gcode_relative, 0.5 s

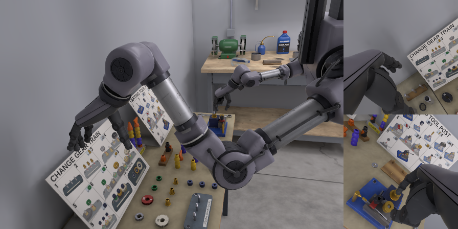R 408 -420 130, 0 0 -100, 99 11 0, 18, tips 15 23 124, 23 70 125, 5 44 74, -11 40 65, -27 38 59. L 593 425 437, 0 0 -100, -100 0 0, 96, tips 15 12 123, 26 -105 124, 5 -106 125, -16 -106 122, -40 -102 103. Base. Camera 272 868 759, 28 -85 -45, -96 -28 -8

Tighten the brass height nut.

T1 G91 G1 X0.6 Y3.3 Z-0.9 A0.3 B-1.6 C4.0 S21.3
T1 M100 (thumb) 0.2 -2.6 -0.1
T1 M100 (index) -0.6 1.9 -0.1
